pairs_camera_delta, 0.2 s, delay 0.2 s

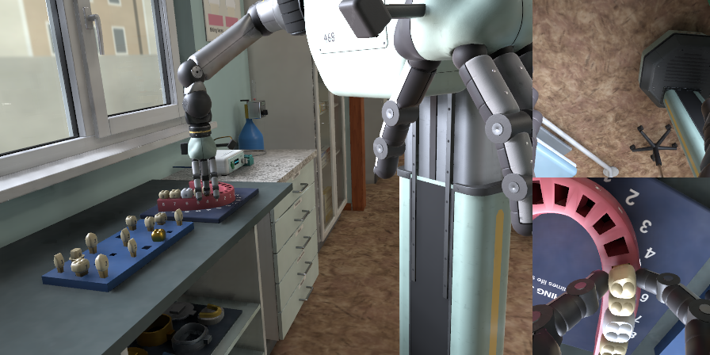R -169 27 1288, 7 97 25, 17 24 -96, 17, tips 0 -18 145, 23 78 145, 0 17 147, -23 78 145. L 138 0 335, 7 97 24, -43 -19 88, 126, tips 0 76 145, 23 -74 147, 0 -74 147, -23 -74 147. Base. Camera 403, -7 -97 -24

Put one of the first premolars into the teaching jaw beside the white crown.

R: position x=+0 y=+6 z=+2 rotation rx=+0.0 ry=+0.0 rz=+0.2 grip=-15 thumb thumb_x=+0 thumb_y=+8 thumb_z=-3 index index_x=+0 index_y=+0 index_z=+0 middle middle_x=+0 middle_y=-12 middle_z=-4 ring ring_x=+0 ring_y=+0 ring_z=+0 | L: position x=+0 y=+0 z=+0 | base forward=+0 left=+0 turn_left=+0.0
